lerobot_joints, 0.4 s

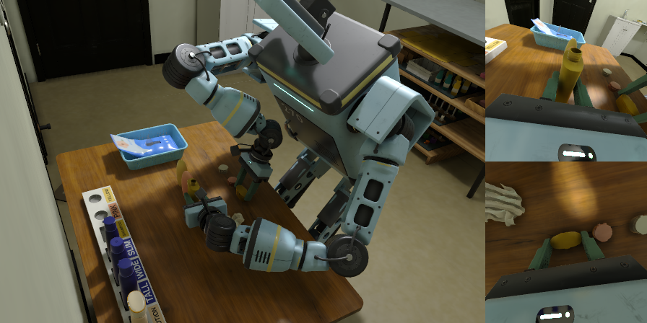R joints 132 -4 -124 133 60 -76 150, 302 -21 727, 34 -4 -94, -12 -99 0, 56. L joints 70 25 -56 89 114 -54 104, 467 -44 763, -17 -96 -24, -99 17 0, 28. Torso joints 322. Base. Camera 899 719 1598, -48 -61 -62, -82 57 7
{"right_j1.pos": 131.6, "right_j2.pos": -4.1, "right_j3.pos": -124.0, "right_j4.pos": 132.6, "right_j5.pos": 60.2, "right_j6.pos": -75.9, "right_j7.pos": 150.3, "right_grip.pos": 51, "left_j1.pos": 70.3, "left_j2.pos": 25.2, "left_j3.pos": -56.1, "left_j4.pos": 89.5, "left_j5.pos": 114.4, "left_j6.pos": -53.7, "left_j7.pos": 104.5, "left_grip.pos": 25, "t1.pos": 321.9, "forward.pos": 0.0, "left.pos": 0.0, "turn_left.pos": 0.0}

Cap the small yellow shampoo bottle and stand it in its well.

{"right_j1.pos": 139.8, "right_j2.pos": 2.2, "right_j3.pos": -116.5, "right_j4.pos": 134.0, "right_j5.pos": 71.0, "right_j6.pos": -75.0, "right_j7.pos": 141.7, "right_grip.pos": 42, "left_j1.pos": 70.3, "left_j2.pos": 25.2, "left_j3.pos": -56.1, "left_j4.pos": 89.3, "left_j5.pos": 114.5, "left_j6.pos": -53.7, "left_j7.pos": 104.3, "left_grip.pos": 0, "t1.pos": 322.9, "forward.pos": -0.1, "left.pos": 0.1, "turn_left.pos": 0.0}
